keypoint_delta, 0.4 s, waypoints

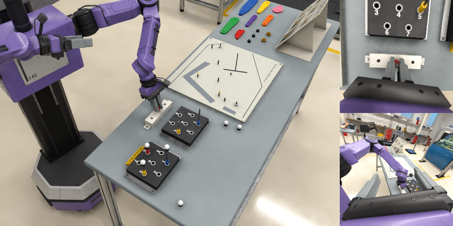R -308 674 942, 84 25 49, 55 -40 -73, 94. L -56 1023 942, 25 94 -21, -65 0 -76, 13. Base. Camera 1869, 0 75 66, 100 0 0

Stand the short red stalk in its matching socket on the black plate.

R500500500 L511460496510499510493499491
